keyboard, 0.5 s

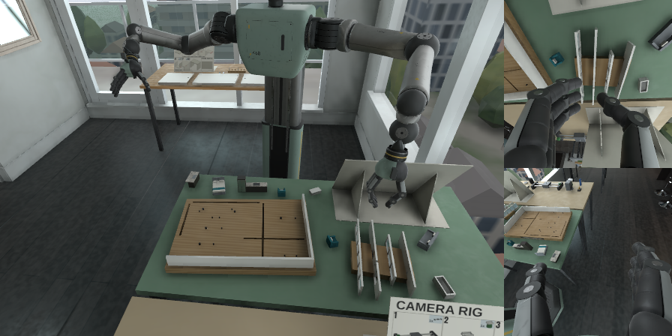R -553 480 1264, 11 57 -82, -99 -1 -14, 126, tips 0 -75 145, 23 74 147, 0 74 147, -23 74 147. L 394 653 693, -13 97 -22, 95 5 -32, 23, tips 0 23 145, 23 -18 146, 0 -18 146, -23 -18 146. Base. Camera 868, -2 59 81, 100 3 0

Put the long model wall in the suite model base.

L> d20 f87 s9 k3 q4 j1 x1 thumb 0 -2 0 index 0 0 1 middle 0 0 1 ring 0 0 1
